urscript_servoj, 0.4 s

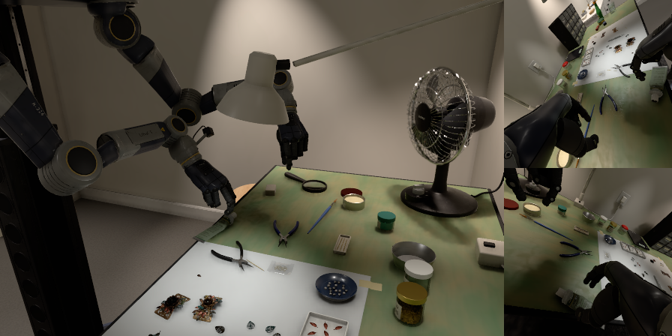R joints -34 34 -56 65 -10 -85 106, 354 180 66, 4 16 -99, 96 -28 0, 45, tips 15 17 125, 24 77 125, 6 77 125, -10 40 66, -21 39 59. L joints 56 40 -43 69 61 -88 -70, 490 340 148, -1 0 -100, -56 83 0, 15, tips 15 -25 124, 16 -67 125, 6 -44 73, -10 -40 66, -21 -39 59. Torso joints 655. Camera 811 -621 518, -38 85 -35, 92 40 -4
servoj([-0.5984, 0.5856, -0.9796, 1.1374, -0.1723, -1.4900, 1.8484]) # right
rq_move(135) # right
set_thumb([0.015, 0.017, 0.125]) # right
set_index([0.024, 0.077, 0.125]) # right
set_middle([0.006, 0.077, 0.125]) # right
set_ring([-0.010, 0.040, 0.066]) # right
set_little([-0.021, 0.039, 0.059]) # right
servoj([0.9822, 0.6965, -0.7552, 1.2006, 1.0645, -1.5290, -1.2186]) # left
rq_move(214) # left
set_thumb([0.015, -0.025, 0.124]) # left
set_index([0.016, -0.067, 0.125]) # left
set_middle([0.006, -0.044, 0.073]) # left
set_ring([-0.010, -0.040, 0.066]) # left
set_little([-0.021, -0.039, 0.059]) # left
set_torso([0.655])

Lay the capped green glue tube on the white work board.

servoj([-0.6790, 0.6269, -0.9578, 0.9735, -0.1500, -1.3942, 1.8998]) # right
rq_move(141) # right
set_thumb([0.015, 0.018, 0.125]) # right
set_index([0.023, 0.075, 0.125]) # right
set_middle([0.006, 0.076, 0.125]) # right
rq_move(210) # left
set_thumb([0.015, -0.025, 0.125]) # left
set_index([0.016, -0.070, 0.126]) # left
set_middle([0.006, -0.044, 0.075]) # left
set_little([-0.021, -0.039, 0.060]) # left
